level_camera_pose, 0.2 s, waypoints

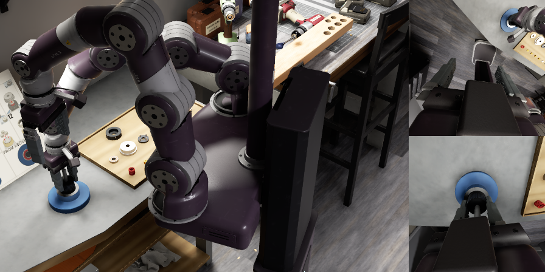R -408 1237 1283, 1 100 0, 65 0 76, 42. L -355 910 1066, 0 100 0, 36 0 93, 94. Base. Camera 1309, -1 64 77, 100 1 0
R398809571501600500565500576042 L411728517500600500536500593094 B500500500

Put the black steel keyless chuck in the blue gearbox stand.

R398811571501600500565500576032
